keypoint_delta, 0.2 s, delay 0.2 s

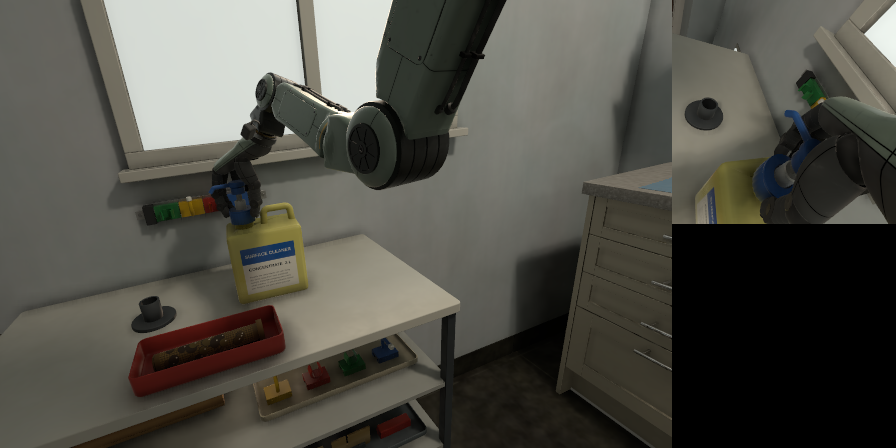R -232 201 728, -1 100 0, -92 0 39, 49, tips 19 22 149, 31 90 150, 8 90 150, -13 48 80. Camera 414, -3 33 94, 100 8 0

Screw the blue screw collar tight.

R499500500480500496524501504t502515497i499492499m499492498r500500497
